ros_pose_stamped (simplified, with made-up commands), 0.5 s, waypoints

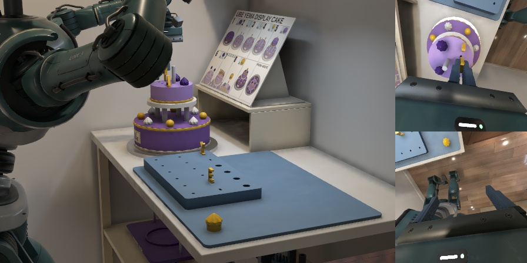R 231 -260 375, 0 0 -100, 0 -100 0, 110. L 498 435 262, 0 -10 -99, -100 -1 0, 7. Base. Camera -88 -1372 557, 35 90 -26, 93 -36 -1
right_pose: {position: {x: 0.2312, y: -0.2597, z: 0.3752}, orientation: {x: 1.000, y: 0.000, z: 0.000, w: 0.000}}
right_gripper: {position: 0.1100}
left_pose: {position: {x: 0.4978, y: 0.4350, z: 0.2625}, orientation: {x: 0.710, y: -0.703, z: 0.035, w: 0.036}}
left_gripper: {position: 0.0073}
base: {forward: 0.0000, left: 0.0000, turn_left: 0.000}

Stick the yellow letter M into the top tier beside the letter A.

right_pose: {position: {x: 0.2313, y: -0.2598, z: 0.3751}, orientation: {x: 1.000, y: 0.000, z: 0.000, w: 0.000}}
left_pose: {position: {x: 0.4988, y: 0.4351, z: 0.2382}, orientation: {x: 0.710, y: -0.703, z: 0.035, w: 0.036}}
left_gripper: {position: 0.0003}
